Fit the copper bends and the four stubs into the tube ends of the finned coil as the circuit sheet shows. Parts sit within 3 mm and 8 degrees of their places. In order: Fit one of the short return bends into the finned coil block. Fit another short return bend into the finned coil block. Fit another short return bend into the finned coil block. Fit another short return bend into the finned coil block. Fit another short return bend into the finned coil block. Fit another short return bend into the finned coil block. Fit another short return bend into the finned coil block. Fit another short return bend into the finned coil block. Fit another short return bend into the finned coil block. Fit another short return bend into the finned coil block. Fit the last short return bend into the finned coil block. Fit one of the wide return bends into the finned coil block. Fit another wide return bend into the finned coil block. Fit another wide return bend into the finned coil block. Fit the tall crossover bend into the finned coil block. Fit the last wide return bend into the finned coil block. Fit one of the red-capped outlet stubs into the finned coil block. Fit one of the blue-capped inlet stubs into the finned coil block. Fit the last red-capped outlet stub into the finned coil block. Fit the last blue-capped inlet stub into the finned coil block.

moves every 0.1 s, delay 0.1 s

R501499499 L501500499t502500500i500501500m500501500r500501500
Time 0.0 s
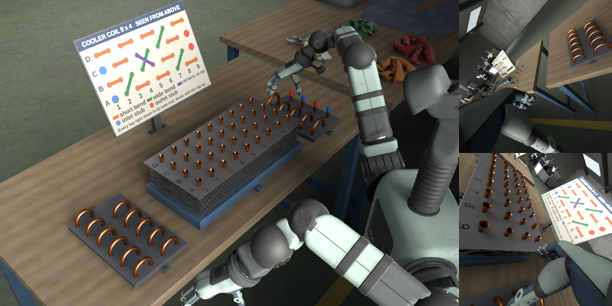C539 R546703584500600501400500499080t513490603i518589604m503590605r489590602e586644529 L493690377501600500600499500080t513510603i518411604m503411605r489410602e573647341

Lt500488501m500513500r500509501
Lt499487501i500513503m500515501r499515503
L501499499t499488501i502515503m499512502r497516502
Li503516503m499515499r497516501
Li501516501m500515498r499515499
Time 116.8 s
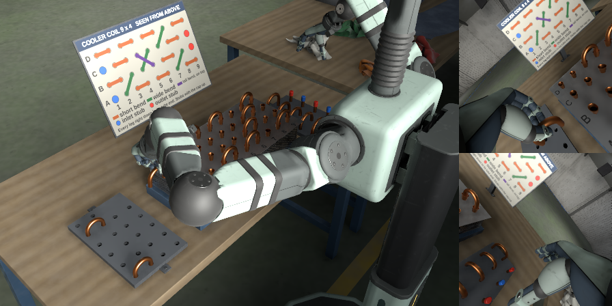C539 R568679608500600500424500565080t513490603i518589604m503590605r489590602e577595543 L454691480512598514575500433006t512485606i517466597m504465594r492473557e486633392

L527493549501499500500e489469549
L528498550e491474553
L527501548e493480555
L523505541
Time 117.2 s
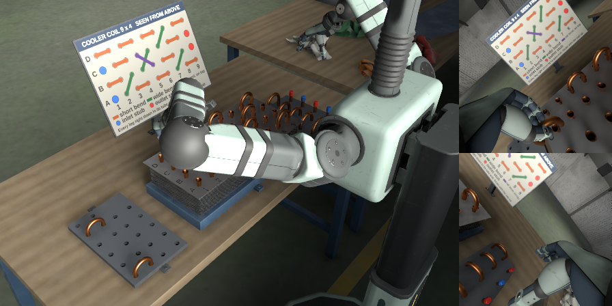C539 R568679608500600500424500565080t513490603i518589604m503590605r489590602e577595543 L465689501512598514575500434006t512485606i517466597m504465594r492473557e482620412

L518508532
L511511518
L504511506
L501507500
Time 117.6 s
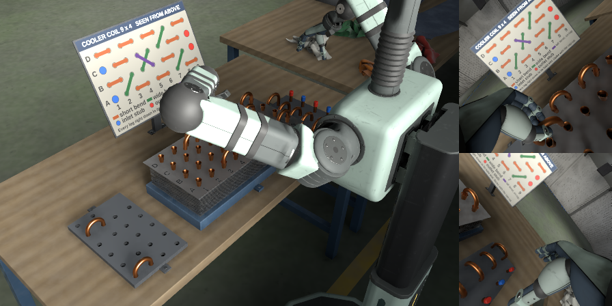C539 R569679609500600500424500565080t513490603i518589604m503590605r489590602e577595543 L472692515512598514575500434006t512485606i517466597m504465594r492473557e480616429

hold
L501499499500500501500
hold
hold
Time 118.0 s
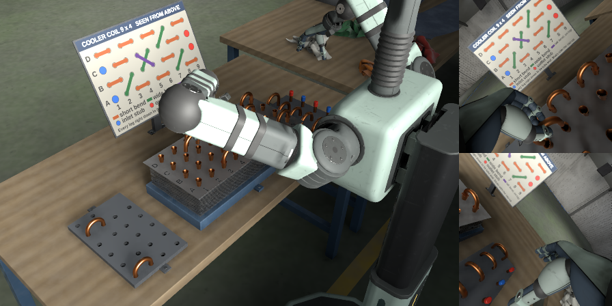C539 R569679608500600500424500565080t513490603i518589604m503590605r489590602e577595543 L472694516512598514575501434006t512485606i517466597m504465594r492473557e480617430

hold
hold
L500500498
L500500498
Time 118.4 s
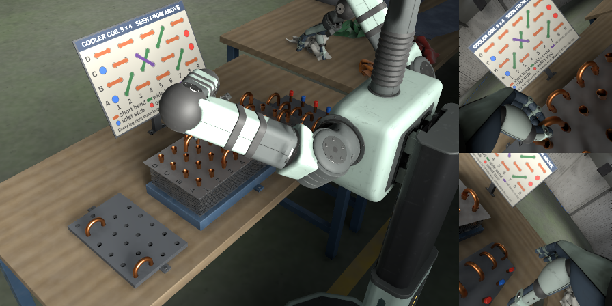C539 R569679609500600500424500565080t513490603i518589604m503590605r489590602e577595543 L472694516512598514575501434006t512485606i517466597m504465594r492473557e480617430

L500500498
hold
hold
hold
L501501500500502498500
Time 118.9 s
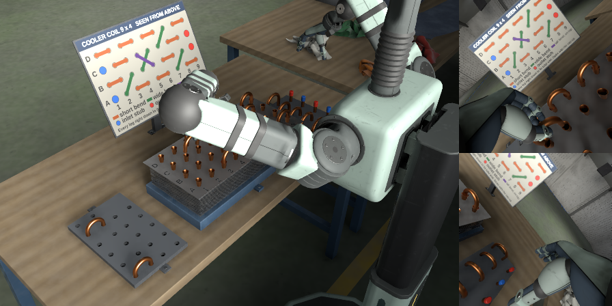C539 R569679609500600500424500565080t513490603i518589604m503590605r489590602e577595543 L472694515512598514575501434006t512485606i517466597m504465594r492473557e480617430

L500502501499503496500
L500503501499503495500
L500503501499503495500
L501504500
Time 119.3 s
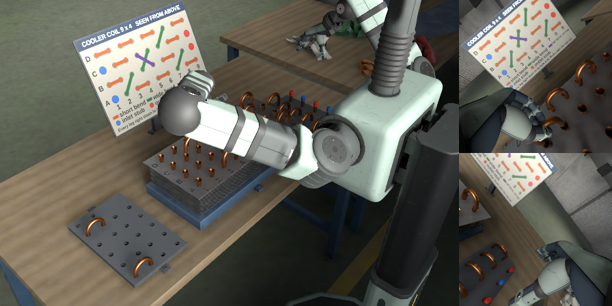C539 R569679608500600500424500565080t513490603i518589604m503590605r489590602e577595543 L472695516517598513573497432006t512485606i517466597m504465594r492473557e479618429

L501505499
L501507499
L501507499
L501507499
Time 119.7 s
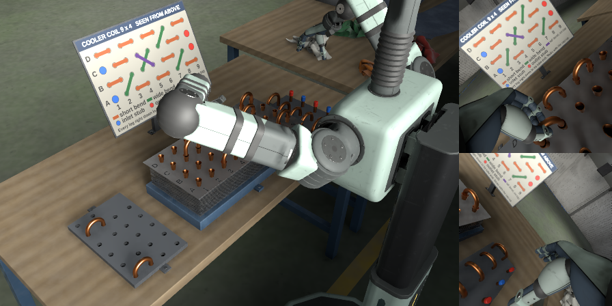C539 R569679608500600500424500565080t513490603i518589604m503590605r489590602e577595543 L472698516519597512572494431006t512485606i517466597m504465594r492473557e479620429

L501506500499500499500
L500504500498500498500
L500501500498500497500
L500500500
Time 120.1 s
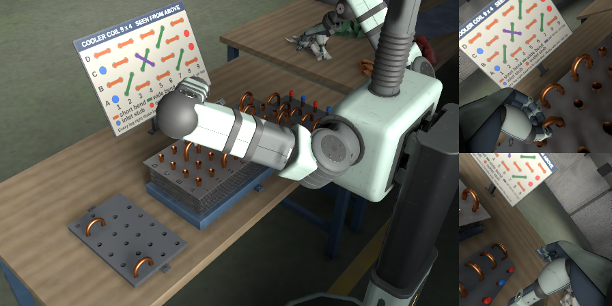C539 R569679608500600500424500565080t513490603i518589604m503590605r489590602e577595543 L472701516521597511572492431006t512485606i517466597m504465594r492473557e478621431

hold
hold
Lt499505499i500499501m500500501
Lt501508499i500498501
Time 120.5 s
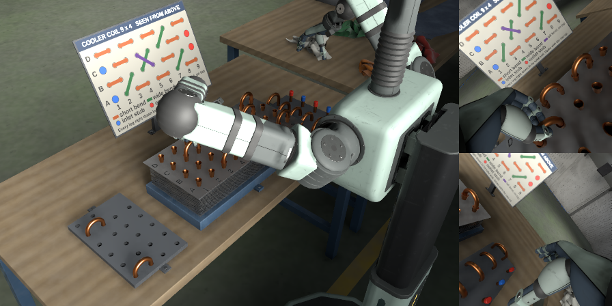C539 R569679608500600500424500565080t513490603i518589604m503590605r489590602e577595543 L472701516523597510571490431006t512485606i517466597m504465594r492473557e478621431

Lt503513499i500497501
Lt504512499i500498501
Lt501508499i500501500m500500499
Lt498504499
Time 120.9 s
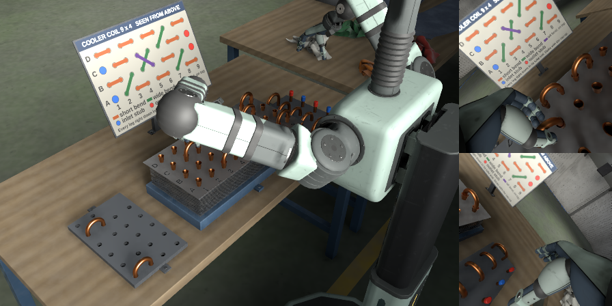C539 R569679609500600500424500565080t513490603i518589604m503590605r489590602e577595543 L472701516523597510571490431019t514496605i517464598m504465595r492473557e478621431

Lt498500499
Lt500498500
Lt502497500
hold
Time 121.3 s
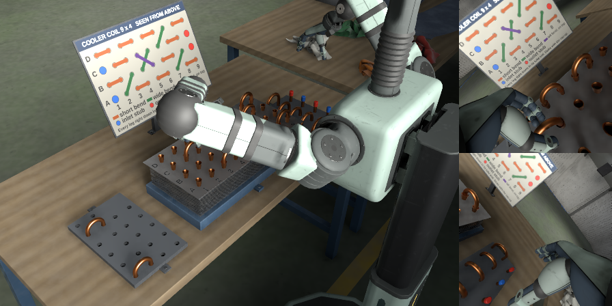C539 R569679608500600500424500565080t513490603i518589604m503590605r489590602e577595543 L472701516523597510571490431021t513499604i517465598m504465594r492473557e478621431

Lt500498500
hold
L501498499t498499500
L501492499
L501486499
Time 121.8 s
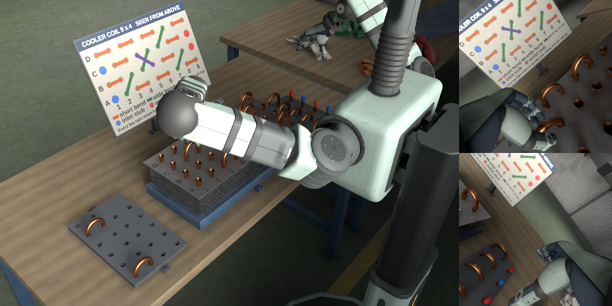C539 R569679609500600500424500565080t513490603i518589604m503590605r489590602e577595543 L472700516523597510571490431017t513496604i517465598m504465594r492473557e478621431

L500484495
L498487489
L493494476
L488501464500499501500
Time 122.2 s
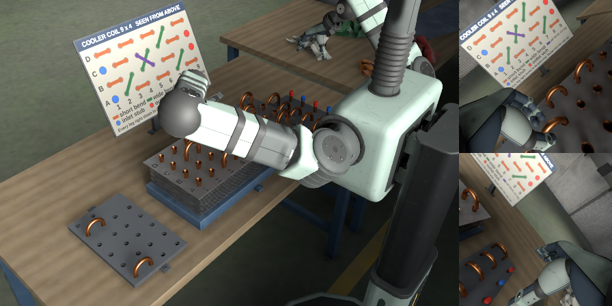C539 R569679609500600500424500565080t513490603i518589604m503590605r489590602e577595543 L471695513523597510571490431017t512495604i517465598m504465594r492473557e479618428

L485507455e501518456
L484511451500500502500e503524453
L484513451500500502500e507527452
L485514452500499502500
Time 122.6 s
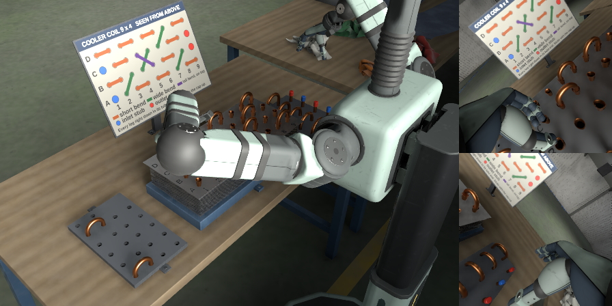C539 R569679608500600500424500565080t513490603i518589604m503590605r489590602e577595543 L464698494520597510572492431017t512495604i517465598m504465594r492473557e480625410

L484515453500499502500
L484516453501499502500
L484518453
L485519454500499502500
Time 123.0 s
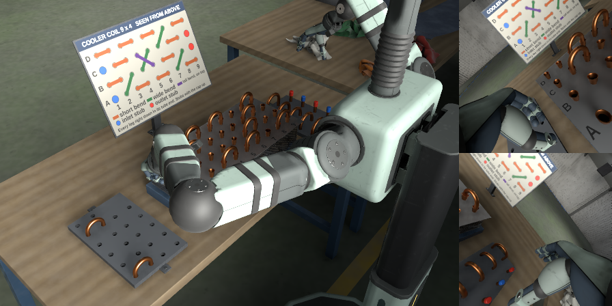C539 R569679608500600500424500565080t513490603i518589604m503590605r489590602e577595543 L457705474518598512573495432017t512495604i517465598m504465594r492473557e487639390

L485519454500499502500
L485519454500499502500
L485520455500500502500e525533483
L486522456500500502500e523522486
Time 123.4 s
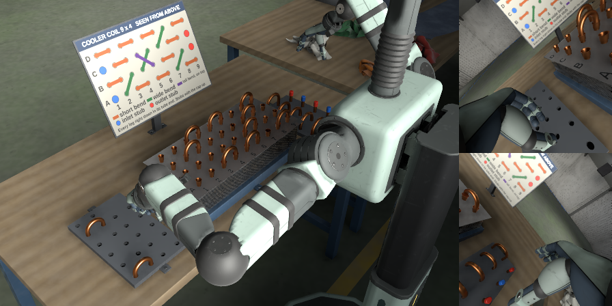C539 R568679608500600500424500565080t513490603i518589604m503590605r489590602e577595543 L450713454515598513574497433017t512495604i517465598m504465594r492473557e498659377

L487522460e519517490
L489521465500499501500e513513494
L493518477
L497515488
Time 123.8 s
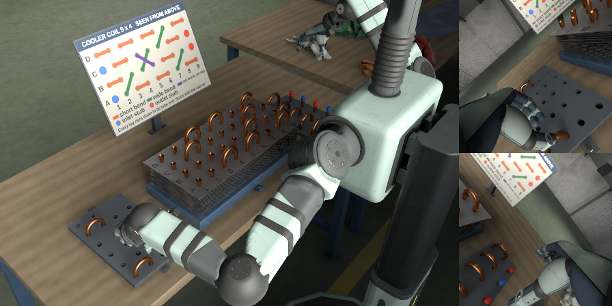C539 R568679608500600500424500565080t513490603i518589604m503590605r489590602e577595544 L444723438513598514575499434017t512495604i517465598m504465594r492473557e506667373

L500508496
hold
hold
hold
hold
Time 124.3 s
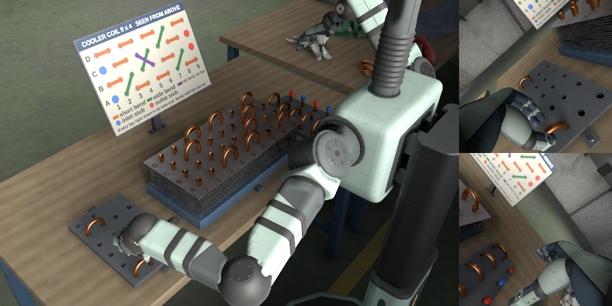C539 R569679608500600500424500565080t513490603i518589604m503590605r489590602e577595544 L444726436513598513575499434017t512495604i517465598m504465594r492473557e508668372

hold
L502498501
L502498502
hold
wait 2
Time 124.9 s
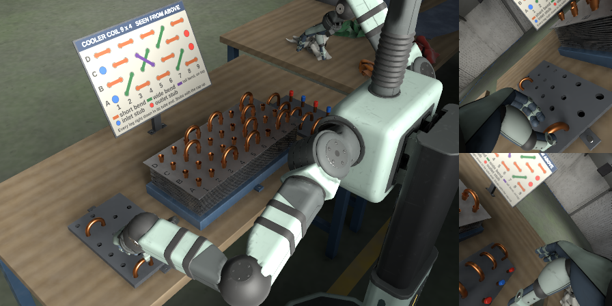C539 R568679608500600500424500565080t513490603i518589604m503590605r489590602e577595543 L444726437513598513575499434017t512495604i517465598m504465594r492473557e507668372

L501503500500501501500
L500508500
L501511499
L501510499
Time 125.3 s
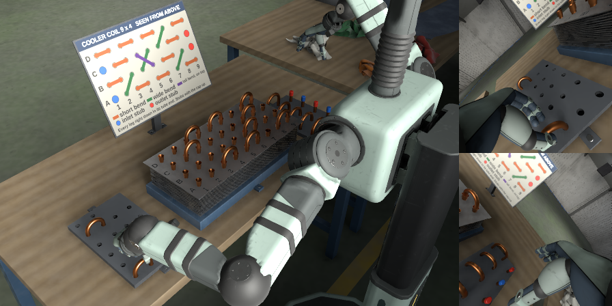C539 R568679608500600500424500565080t513490603i518589604m503590605r489590602e577595543 L443729437513598513574499433017t512495604i517465598m504465594r492473557e507668372

L503508499
L504505499
L503502499
hold
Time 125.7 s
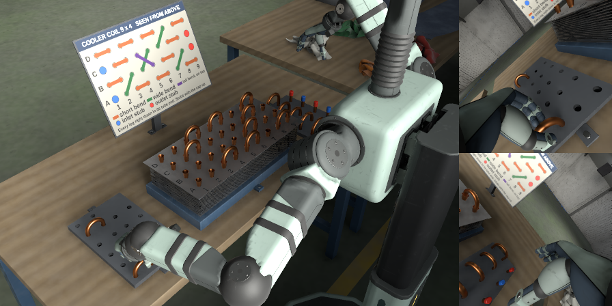C539 R568679608500600500424500565080t513490603i518589604m503590605r489590602e577595543 L444732436513598513574499433017t512495604i517465598m504465594r492473557e508669372

hold
Lt499489500
hold
Lt500490500
